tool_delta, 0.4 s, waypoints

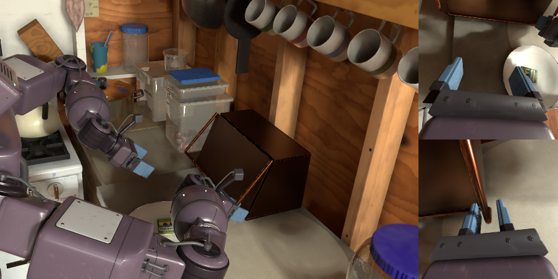R 124 731 1033, 75 57 35, 43 -1 -90, 32. L -152 659 1152, 75 62 25, 32 0 -95, 92. Camera 778, 3 44 90, 100 -6 0

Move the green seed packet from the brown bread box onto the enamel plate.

R509499469499499500519 L500501500
